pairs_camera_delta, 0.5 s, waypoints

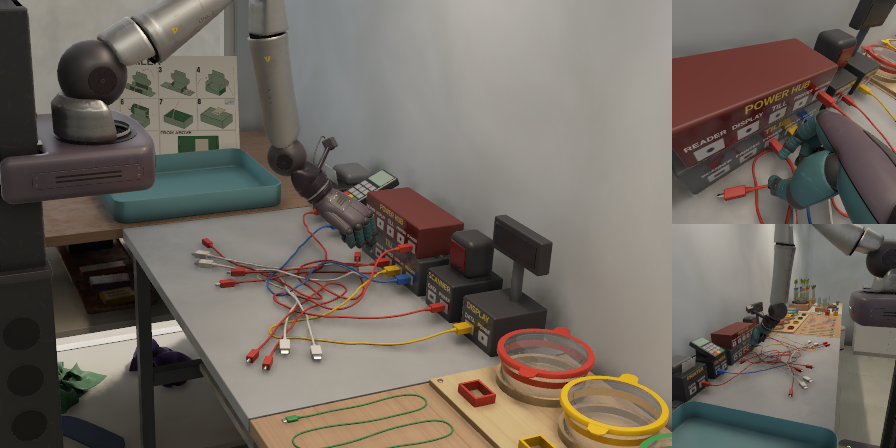R 50 37 1962, 20 73 65, 84 22 -50, 11, tips 15 28 124, 15 66 126, 6 43 74, -10 40 66, -21 39 59. Base. Camera 799, 4 -93 -36

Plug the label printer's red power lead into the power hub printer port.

position x=-3 y=-4 z=+16 rotation rx=+1.0 ry=-20.6 rz=-7.5 thumb thumb_x=+0 thumb_y=+1 thumb_z=+0 index index_x=+0 index_y=+0 index_z=+0 middle middle_x=+0 middle_y=+0 middle_z=+0 ring ring_x=+0 ring_y=+0 ring_z=+0 little little_x=+1 little_y=+0 little_z=+0 | base forward=+0 left=+0 turn_left=+0.0
